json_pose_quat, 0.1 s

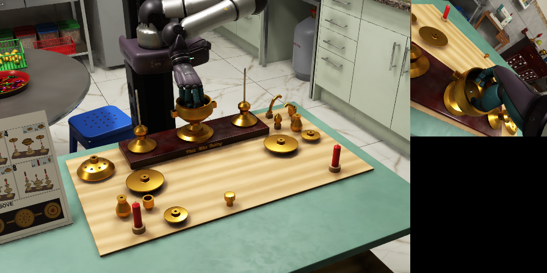R 406 1 134, 7 -7 -100, 100 5 7, 37, tips 14 23 124, 24 78 125, 6 72 125, -10 40 67, -22 40 59. Base. Camera 1672 -467 809, -80 32 -50, 39 92 -3
{"arm": {"position": [0.406, 0.001, 0.134], "rotation": [0.050, 0.690, 0.722, 0.000], "gripper": 0.037, "thumb": [0.014, 0.023, 0.124], "index": [0.024, 0.078, 0.125], "middle": [0.006, 0.072, 0.125], "ring": [-0.010, 0.040, 0.067], "little": [-0.022, 0.040, 0.059]}, "base": [0.000, 0.000, 0.000]}

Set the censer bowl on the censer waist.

{"arm": {"position": [0.408, 0.001, 0.132], "rotation": [0.049, 0.690, 0.722, -0.001], "thumb": [0.015, 0.025, 0.124], "index": [0.024, 0.076, 0.125], "middle": [0.006, 0.071, 0.125], "ring": [-0.010, 0.040, 0.066], "little": [-0.022, 0.039, 0.059]}}
